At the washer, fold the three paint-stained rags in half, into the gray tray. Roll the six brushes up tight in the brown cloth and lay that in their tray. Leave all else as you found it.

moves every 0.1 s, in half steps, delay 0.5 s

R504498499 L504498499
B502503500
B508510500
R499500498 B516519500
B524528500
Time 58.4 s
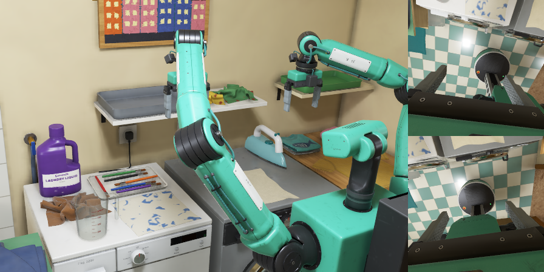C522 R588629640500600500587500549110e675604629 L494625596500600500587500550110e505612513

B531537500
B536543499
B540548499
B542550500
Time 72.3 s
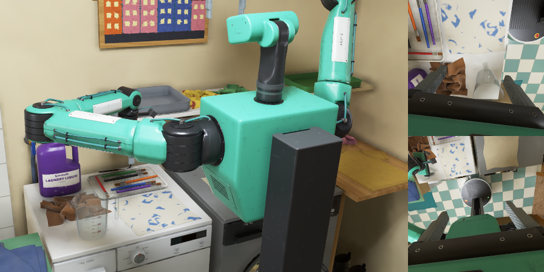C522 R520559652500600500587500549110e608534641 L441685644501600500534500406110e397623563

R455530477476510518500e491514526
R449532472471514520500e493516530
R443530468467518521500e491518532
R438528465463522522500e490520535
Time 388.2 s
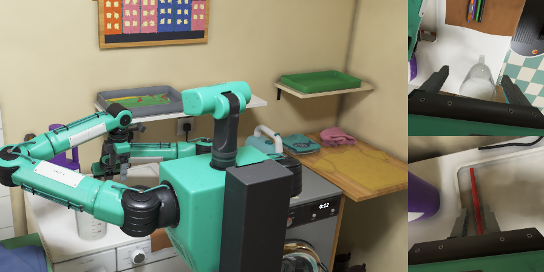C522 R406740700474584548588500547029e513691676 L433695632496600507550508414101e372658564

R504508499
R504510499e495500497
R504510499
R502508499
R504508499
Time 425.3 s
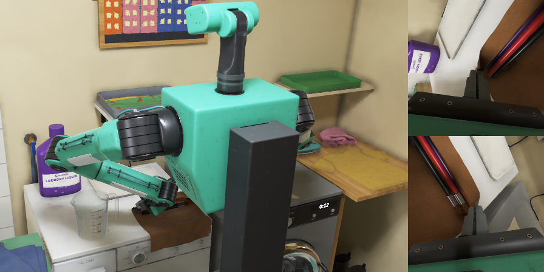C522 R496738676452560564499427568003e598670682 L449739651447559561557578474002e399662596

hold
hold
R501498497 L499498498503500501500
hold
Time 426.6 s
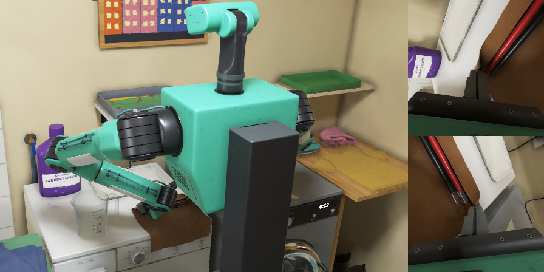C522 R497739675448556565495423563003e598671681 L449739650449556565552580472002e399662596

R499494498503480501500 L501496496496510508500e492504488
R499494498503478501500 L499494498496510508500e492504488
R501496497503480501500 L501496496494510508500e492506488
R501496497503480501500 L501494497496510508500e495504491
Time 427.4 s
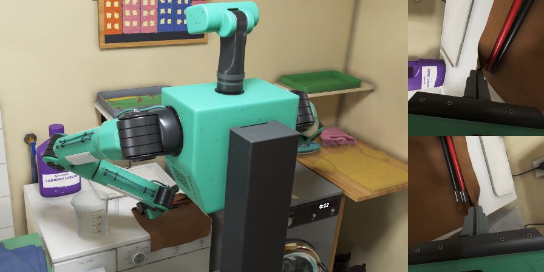C522 R497737675430553548478420556003e606662684 L449738650453556568538583459002e397660596

R499498498 L499498498500502500500
L499498498
hold
hold
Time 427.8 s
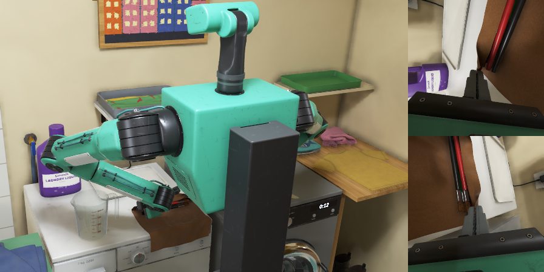C522 R497737675424552540472419552003e610658684 L449737650454555569532583454002e396661594

hold
hold
R499498496
hold
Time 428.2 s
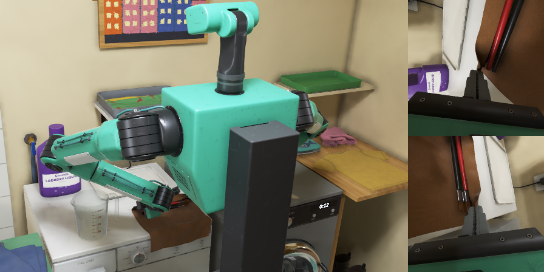C522 R497737675424552539471419551003e610658684 L449737650454556569531583454002e396661595

hold
R499498498
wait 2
R502496499 L499498496
R504496501
R504498501 L497498497
R504498501 L497498497
R504498501
R504498501e497494503 L499498496
R504498501 L499498496
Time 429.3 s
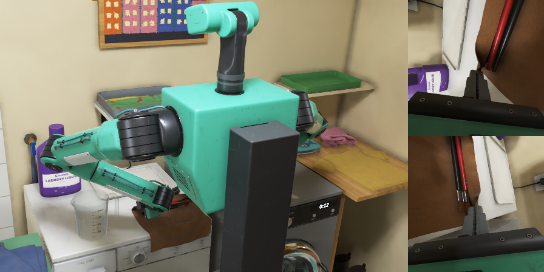C522 R497737675424552539471419551003e610658684 L449737649454556569531583454002e396661594

R504498501 L497498497
R506498500 L497498497
hold
R499498496 L501498497
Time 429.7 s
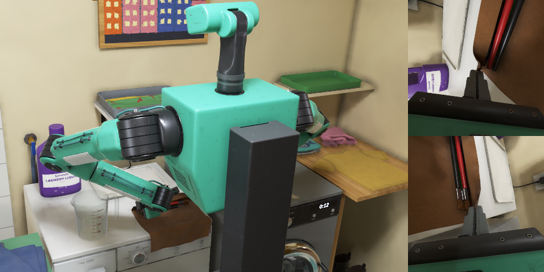C522 R498737675424552539471419551003e611657684 L449737649454556569531583454002e396660594

hold
hold
hold
R499498498
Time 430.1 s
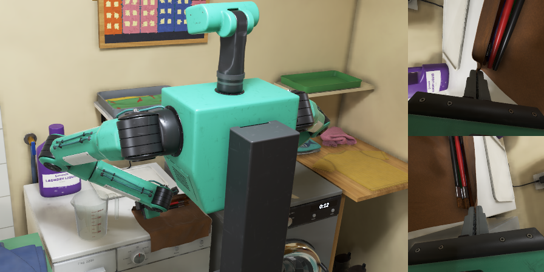C522 R499736676424552539471419551003e612656684 L448737649454556569531583454002e395660594

hold
R501498497500502500500
R501500496499502498500 L501500496
R502502493501504496500 L502502493497500499500
R503504491500508494500 L503504491495500497500
R505506488499508492500 L503506491495500497500
R506506487499508492500 L505506488495500497500
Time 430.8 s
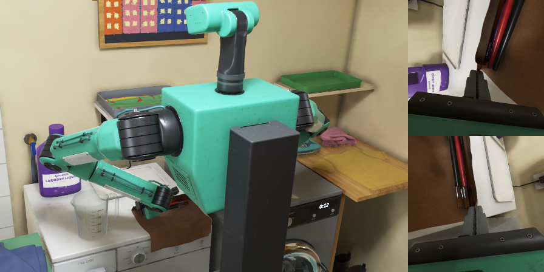C522 R499736676424552539471419551003e612656684 L449737649454556569531583454002e395660594

R505508490500508494500 L505508488
R503510491 L505508490497500499500
R504510492502502499500 L504510492
R504508494 L504510492
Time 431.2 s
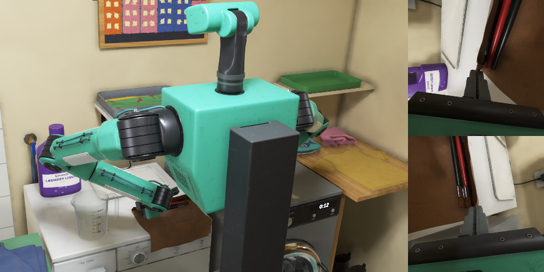C522 R499737675427554541471420552003e610657685 L449738648455557568532582452002e395660594

R503508495 L502508493
R501506496 L501504496
L499502496
hold
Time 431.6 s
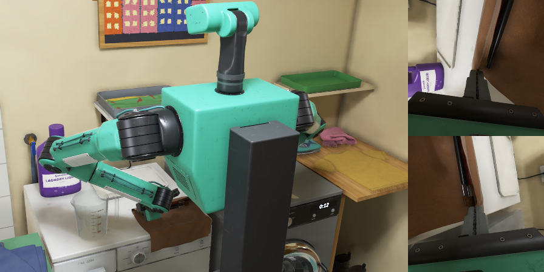C522 R500739673431557544470421554003e608659685 L450740646456560567533580450002e395661593

hold
hold
hold
L499498498500498500510
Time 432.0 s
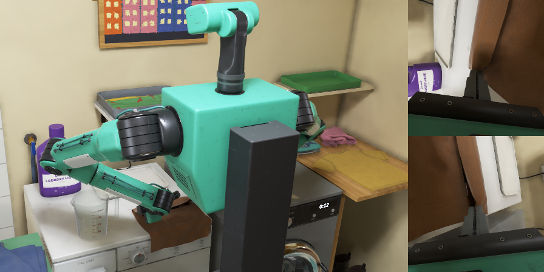C522 R501741672431557545470421553003e608661684 L451742646456560567533580450002e396663593

L499498498500498500505
R501498497500500500508 L501498497500500500503
R501496497 L501496497
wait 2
R499498498500500500506 L501498497500500500506
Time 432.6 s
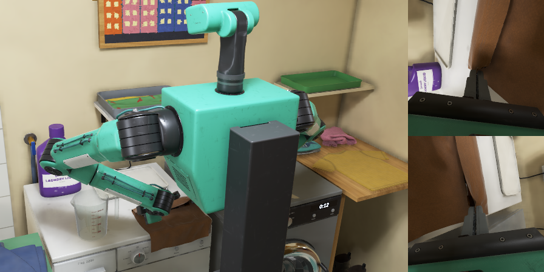C522 R501741672431557545470421553003e608661684 L450742645455560566533580450008e396663593

R503496497 L501496496
R506492494 L504492492
R512490492 L506490487
R513488489499500498500 L508488485
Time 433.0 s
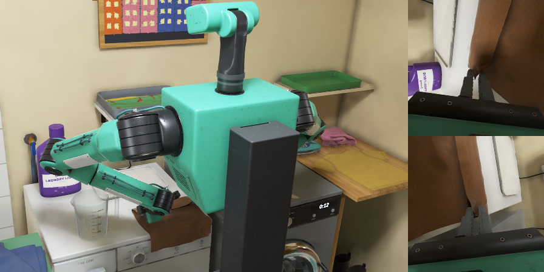C522 R501741672431557545470421553011e608661684 L451741645455560566533580450011e396663593

R513486489499500496500 L508486485497500499500
R504484492496502493508 L508484491492502496508
R494480496490506489500 L508480499487504492500e490472507
R485476499484508484508e462468527 L507478508482504489510
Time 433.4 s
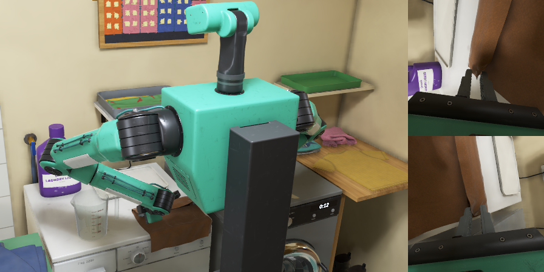C522 R501740672431557545470421554017e609660684 L451741645455560566534580450017e396663592

R479476499481508479500 L507476515477506486500
R475474500480508477507 L507476515474506485507
R477476499480508477500 L507478515474504483500
R479480500480506477507 L507482517474504483507
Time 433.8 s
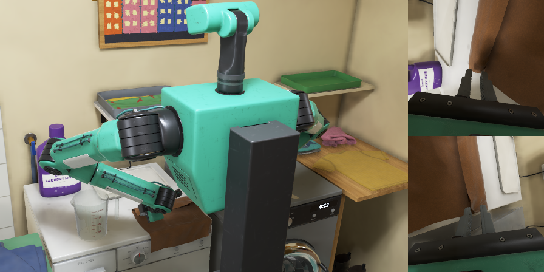C522 R504738670433560544468423555025e611658684 L453738642457562565534578448023e395662592

R482488502478504478500 L506486517474502485500
R481492506478502478507 L504490518474502485507
R481494506476502478500 L504494518474500485500
R481494506476502478506 L502494520474500485506
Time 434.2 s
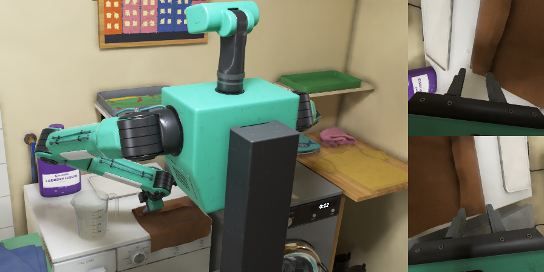C522 R500733671445574539462436566040e602651690 L454734645465576555539565435040e392653594

R483496506476504478500e448456515 L504494518474500483500e503474516
R483496506476502478507 L504494518474500483507
R483494506476502478500 L506494517472500486500
R483492506477502480506 L506492517474500485506
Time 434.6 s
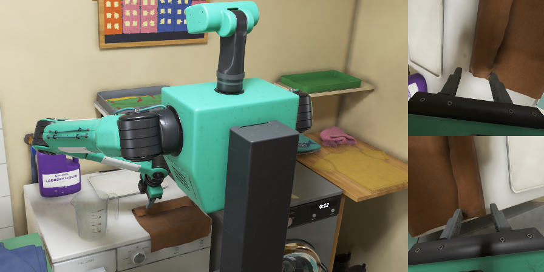C522 R495730672459587529455454576054e592642695 L456731649476589540544546423054e390646595

R485492505479502480500 L505494515474500485500
R486494502482502483500 L502494514479500488500
R490494501486502488500 L503494510487500492500
R496496499 L503496503492500494500
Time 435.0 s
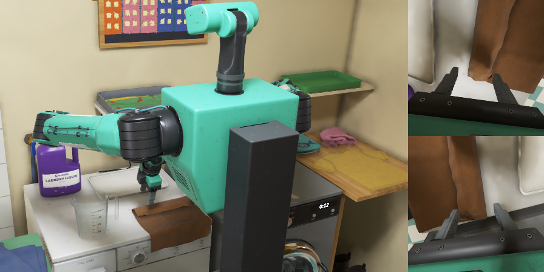C522 R491730674474596513451475584067e581634698 L456730654487597522549525416067e390641597

R499498498497500497500
R501498497499500498503 L501498497500500500503
hold
hold
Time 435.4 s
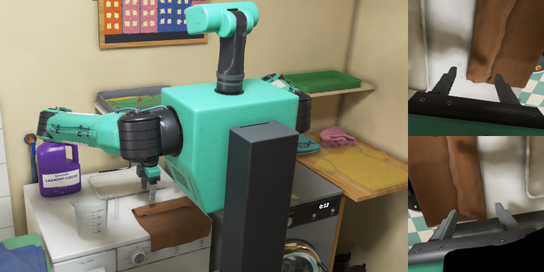C522 R488729675488599498450496587073e573630699 L457729658497600503550504413073e392640600

hold
hold
hold
hold
